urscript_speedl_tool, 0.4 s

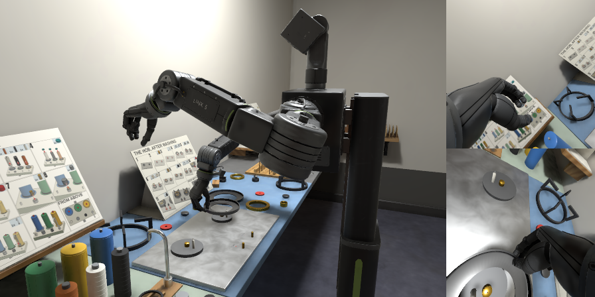R -68 488 1181, 31 93 19, -81 37 -45, 0, tips 12 32 104, 19 44 104, 5 45 104, -9 36 47, -18 35 42. L -213 155 834, -28 94 20, 76 35 -55, 22, tips 13 -22 104, 20 -56 105, 5 -56 105, -8 -34 55, -18 -33 50. Base. Camera 555, 0 21 98, 100 0 0

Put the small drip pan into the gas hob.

speedl(in_tool([0.002, 0.018, 0.047, 0.00, 0.03, -0.01]), a=5) # right
rq_move(255) # right
set_thumb([0.000, 0.000, 0.000]) # right
set_index([0.000, 0.000, 0.000]) # right
set_middle([0.000, 0.000, 0.000]) # right
set_ring([0.000, 0.000, 0.000]) # right
set_little([0.000, 0.000, 0.000]) # right
speedl(in_tool([0.000, 0.000, 0.000, 0.00, 0.00, 0.00]), a=5) # left
rq_move(187) # left
set_thumb([0.000, 0.000, 0.000]) # left
set_index([0.000, 0.000, 0.000]) # left
set_middle([0.000, 0.000, 0.000]) # left
set_ring([0.000, 0.000, 0.000]) # left
set_little([0.000, 0.000, 0.000]) # left
set_base([0.000, 0.000, 0.000])
